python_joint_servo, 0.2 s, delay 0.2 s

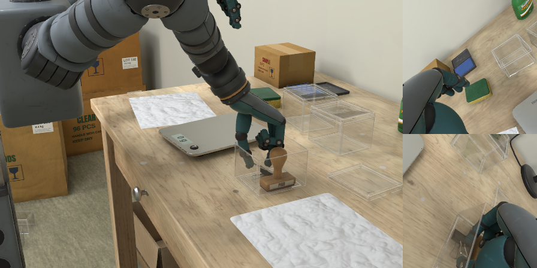R joints -33 125 17 131 59 -54 78, 395 -273 917, -10 -19 -98, 99 -8 -9, 11, tips 15 28 124, 15 65 125, 6 44 74, -10 41 66, -21 39 59. L joints 108 28 -72 104 -105 102 -108, 449 44 1115, 0 0 -100, -100 0 0, 96, tips 15 12 123, 21 -106 124, 4 -106 125, -13 -107 122, -28 -104 102. Torso joints 694. Camera -19 -990 1311, 35 85 -38, 92 -39 -2
right.servo_j([-0.570, 2.182, 0.301, 2.294, 1.038, -0.946, 1.358])
right.gripper.move(0.011)
right.move_thumb(0.015, 0.028, 0.124)
right.move_index(0.015, 0.065, 0.125)
right.move_middle(0.006, 0.044, 0.074)
right.move_ring(-0.010, 0.041, 0.066)
right.move_little(-0.021, 0.039, 0.059)
left.servo_j([1.882, 0.482, -1.263, 1.819, -1.828, 1.781, -1.878])
left.gripper.move(0.096)
left.move_thumb(0.015, 0.012, 0.123)
left.move_index(0.021, -0.106, 0.124)
left.move_middle(0.004, -0.106, 0.125)
left.move_ring(-0.013, -0.107, 0.122)
left.move_little(-0.028, -0.104, 0.102)
torso.move(0.694)

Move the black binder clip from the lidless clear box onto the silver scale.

right.servo_j([-0.611, 2.204, 0.322, 2.255, 1.041, -0.925, 1.358])
right.move_index(0.015, 0.066, 0.125)
